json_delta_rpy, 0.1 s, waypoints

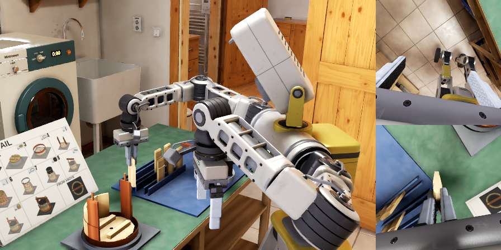R 450 -373 982, 0 -1 -100, 92 38 0, 9. L 330 247 1151, 0 0 -100, 0 -100 0, 110. Base. Camera 537 1050 1638, -18 -92 -34, -98 19 2

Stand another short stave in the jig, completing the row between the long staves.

{"right": {"position": {"x": 28.3, "y": 54.4, "z": 0.0}, "rotation": {"roll": 0.5, "pitch": -0.1, "yaw": 25.0}, "grip": 0.00}, "left": {"position": {"x": -0.3, "y": 0.1, "z": 0.4}}, "base": {"forward": 0.0, "left": 0.1, "turn_left": 0.0}}
